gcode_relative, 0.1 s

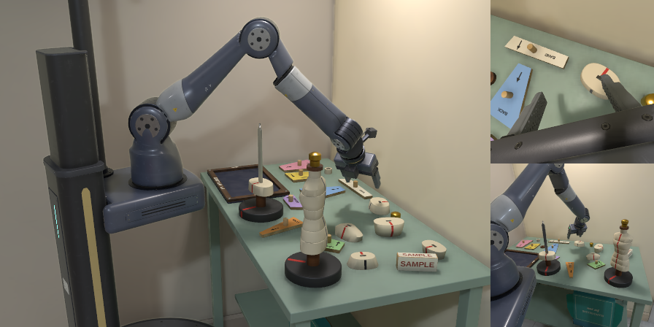R 591 -272 90, 57 24 -78, 36 -93 -2, 81. Base. Camera -508 -1314 638, 52 79 -31, 83 -56 -2

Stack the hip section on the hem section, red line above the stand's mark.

G91 G1 X4.6 Y-8.3 Z-3.0 A0.0 B-0.5 C3.9 S81.3
